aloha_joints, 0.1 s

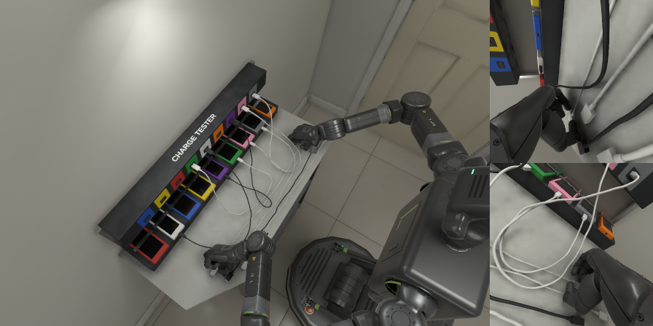R joints 61 59 -72 113 39 -67 62, 491 -258 -4, -1 0 -100, 100 -5 -1, 5, tips 17 32 106, 18 62 108, 6 43 74, -10 40 66, -22 39 60. L joints 73 50 -94 110 18 -96 52, 487 343 1, -2 71 -71, -100 -3 0, 11, tips 17 -29 106, 18 -66 107, 7 -44 74, -10 -40 66, -21 -39 60. Torso joints 278. Base. Camera 307 402 1049, 27 -39 -88, -83 -56 -1
[1.266, 0.881, -1.640, 1.923, 0.314, -1.680, 0.915, 0.12, 0.017, -0.029, 0.106, 0.018, -0.066, 0.107, 0.007, -0.044, 0.074, -0.010, -0.040, 0.066, -0.021, -0.039, 0.060, 1.058, 1.025, -1.250, 1.969, 0.689, -1.177, 1.077, 0.05, 0.017, 0.032, 0.106, 0.018, 0.062, 0.108, 0.006, 0.043, 0.074, -0.010, 0.040, 0.066, -0.022, 0.039, 0.060, 0.278, 0.000, 0.000, 0.000]

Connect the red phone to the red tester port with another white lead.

[1.260, 0.878, -1.643, 1.917, 0.312, -1.675, 0.917, 0.12, 0.018, -0.028, 0.106, 0.018, -0.065, 0.108, 0.007, -0.044, 0.074, -0.010, -0.040, 0.066, -0.021, -0.039, 0.060, 1.050, 1.023, -1.253, 1.964, 0.681, -1.169, 1.079, 0.05, 0.017, 0.032, 0.107, 0.017, 0.062, 0.108, 0.006, 0.043, 0.074, -0.010, 0.040, 0.066, -0.021, 0.039, 0.060, 0.278, 0.000, 0.000, 0.000]
